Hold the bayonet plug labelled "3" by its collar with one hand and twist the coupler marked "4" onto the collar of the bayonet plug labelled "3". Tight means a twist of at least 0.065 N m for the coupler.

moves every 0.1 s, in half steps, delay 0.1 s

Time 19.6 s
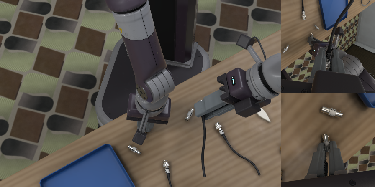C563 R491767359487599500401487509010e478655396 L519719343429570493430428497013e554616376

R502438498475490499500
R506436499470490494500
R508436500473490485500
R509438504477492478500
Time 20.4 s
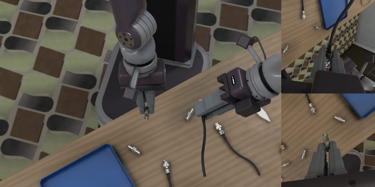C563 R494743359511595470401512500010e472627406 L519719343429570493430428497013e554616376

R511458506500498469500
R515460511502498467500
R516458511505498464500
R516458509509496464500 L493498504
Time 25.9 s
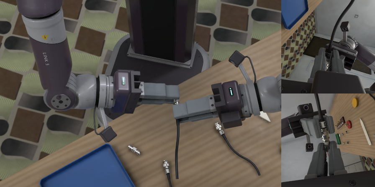C563 R510717353598517505483599499010e449648385 L507718342402518491482402499013e559642366

R496498503501502465500 L501496504497500537500
R496498503503502463500 L500496502497500537500
R496496503503500463500 L500496502497500535500
R496496503503500463500 L500496502497500535500
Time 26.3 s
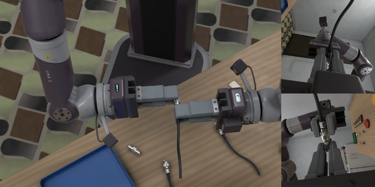C563 R510717353599488505512599500010e449662383 L506718342401489492511401500013e560656363

R496498503501502463500 L500496502497498537500
R496498503501502463500 L500496502497498537500
R497496505502502467500 L500496502496498533500
R496496509502500477500 L498496502498498521500
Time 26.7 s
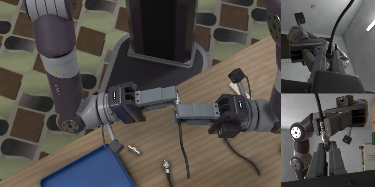C563 R510717353594468504532595501010e451677385 L507718342406467493533406502013e558670363

R496498513
L500496500500498502500
hold
hold
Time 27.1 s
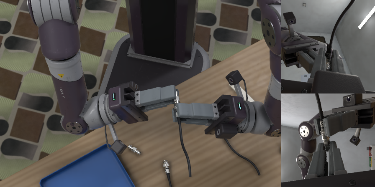C563 R510717354593463503536593502010e451679385 L507718343407463493537407502013e558672363

hold
R498498509500498500520
hold
hold
hold
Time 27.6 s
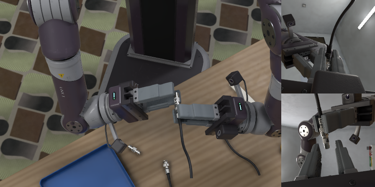C563 R510717355593464504536593502030e451678385 L507717342407463492537407502013e558672363

R487502507498500500500
R466512513499500504500
R462514514499500506500 L496498503
R477506509
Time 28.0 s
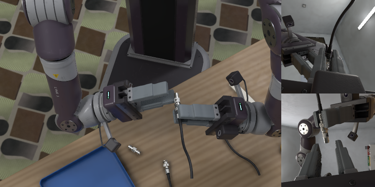C563 R504719356594466504534594502030e447678385 L507718342407463492537407502013e557672363

hold
Re500500500 Le498504509
R496498503499500504500 L500498502502498498500
R482496504499500515500 L500500502509488492500
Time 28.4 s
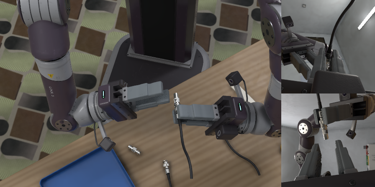C563 R503719356595469504531595501030e446677384 L507718342407465490536407501013e557672364

R466494503499500527500 L502502498516478487500
R460494502498498533500 L502506498519474482500
R460494502498498533500 L502506498520474480500
R460494502498498533500 L502508498520476478500
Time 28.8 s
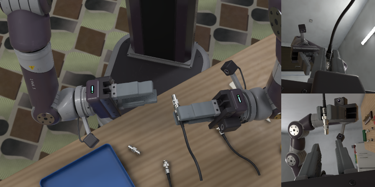C563 R496719356599488504512599501030e439664383 L507719341407477470525403495013e561664365

R460494502498498533500 L502512500517478474500
R459494500499500535500 L500514502517480472500
R457494500497500535500 L501514504516482470500
R458494502496498533500 L499516506516486468500
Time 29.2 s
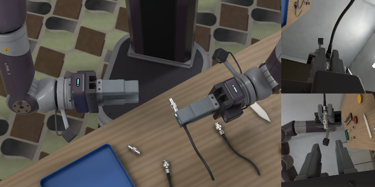C563 R488718356599513504487599500030e433650385 L508722341411500454507401485013e562654367

R458494502498498533500 L499520506516488466500
R464494501500498529500 L499522506513490465500
R474496501500498520500 L498522509513492465500
R486498501498500513500 L498522511513496463500
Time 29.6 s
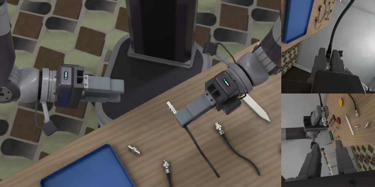C563 R480717356595532504468595499030e430640388 L508727342419527448484405475013e558643368

R494498501499500504500 L498524513513498463500
L498526513511500463500
L496528513511502463500
L497528515513502461500
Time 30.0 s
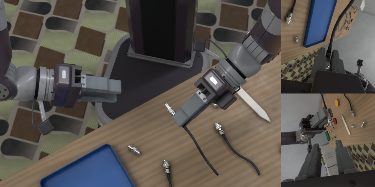C563 R479717356594534504466594498030e430639388 L508733344430552451460415467013e551634369

L497528515513504461500
L497530515511506463500
L497532517511506463500
L497534517513506463500
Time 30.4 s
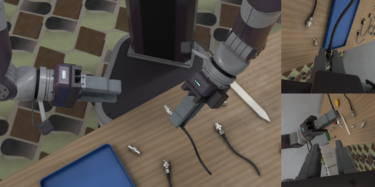C563 R479717356594534504466594498030e430639388 L508741347448575460434435462013e540629370

L497534517513506465500
L499534516513506465500
L500536518515506464500
L499538516517506464500
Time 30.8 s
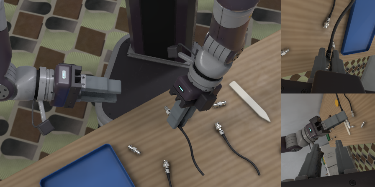C563 R479717356594534504466594498030e430639388 L507748350465588469420455460013e529628371

L499540516520504465500
L499542516522502467500
L501542516522500467500
L501544514525496471500
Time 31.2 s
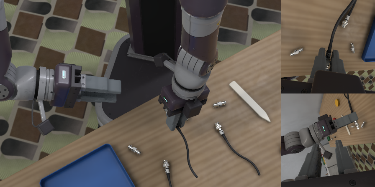C563 R479717356594534504466594498030e430639388 L507758353488598484412482457013e517632370

L501542514526492475500
L502536510523490481500
L502530508516490489500
L501536504509494494500
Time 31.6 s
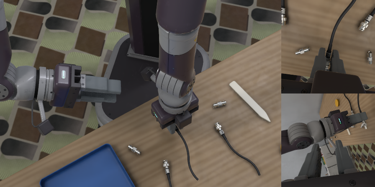C563 R479717356594534504466594498030e430639388 L507767355503600502414503449013e512640369

L500540502
L500534502
L500520502
L500508502
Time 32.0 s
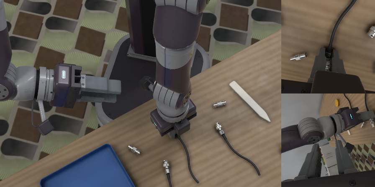C563 R479717356594534504466594498030e430639388 L507773355503600502414504449013e511648368

hold
hold
L500500502500500500510
R500498502 L500500502500500500507
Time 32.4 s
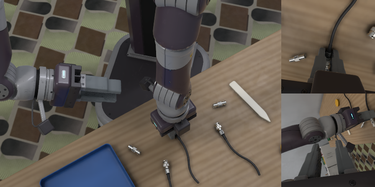C563 R479717356594534504466594498030e430639388 L507774355503600502414504449023e511648368

L500500502500500500506
hold
L502498502
hold
L500498502
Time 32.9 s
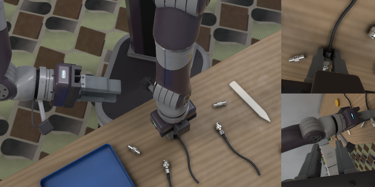C563 R479717356594534504466594498030e430639388 L507774355503600502414504449020e511648368

hold
hold
L500484502
L500460502
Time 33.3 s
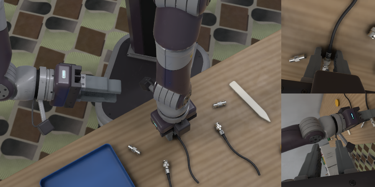C563 R479717356594534504466594498030e430639388 L507773355503600502414504449027e511647368

L497438507
L492424512
L489422516500500500500
L487426517
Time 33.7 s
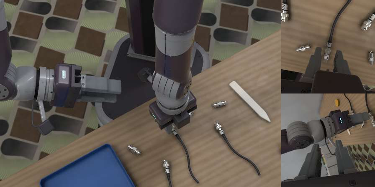C563 R479717356594534504466594498030e430639388 L506760357503600502414503449027e511633372

L490448512
hold
L500496502
hold
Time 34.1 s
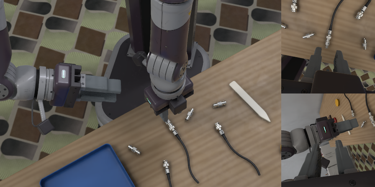C563 R479717356594534504466594498030e430639388 L505751359503600502414504449027e511627375

L500498502
hold
hold
hold
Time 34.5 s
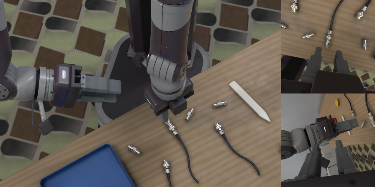C563 R479717356594534504466594498030e430639388 L505751358503600502414504449027e511627375

L500498502
hold
hold
hold
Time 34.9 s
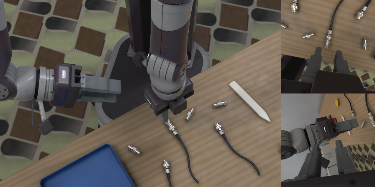C563 R479717356594534504466594498030e430639388 L505751359503600502414504449027e511627375

hold
hold
hold
hold
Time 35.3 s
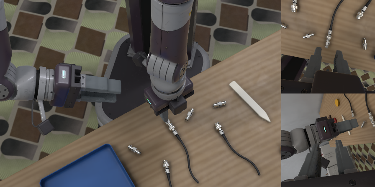C563 R479717356594534504466594498030e430639388 L505751359503600502414504449027e511627375

done
